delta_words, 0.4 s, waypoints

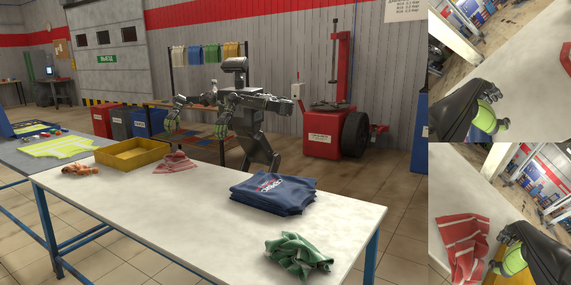R -307 523 2080, -6 99 -8, -51 -10 -86, 45, tips 15 16 124, 21 76 125, 4 77 125, -13 78 122, -27 80 109. L 13 490 1735, 1 100 1, 65 -1 76, 45, tips 14 -16 124, 21 -76 125, 4 -77 125, -13 -77 122, -28 -79 109. Base. Camera 729, -2 29 96, 100 6 0

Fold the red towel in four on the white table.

R right 2 up 1 near 2 tipaway 0 close 1t500500500i500500500m500500500r500500499l500500500 L right 2 down 1 near 2 tipaway 0 close 1t500500500i500500500m500500501r500500500l500501500 B496476526
